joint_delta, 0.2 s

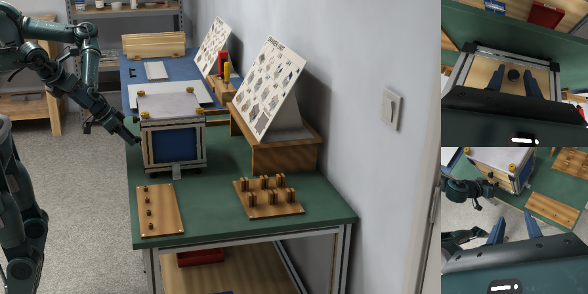R joints 67 109 -64 135 108 -49 -16, 353 -322 1151, 49 41 -77, 64 -77 0, 41. L joints 83 -6 -120 86 44 -70 -67, 480 -79 918, 62 0 -79, 0 100 0, 40. Torso joints 504. Base. Camera 476 -1816 1641, 17 90 -41, 98 -19 -2

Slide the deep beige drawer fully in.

R499500498501498503500500 L526502507583511451546500 T501 B500500500
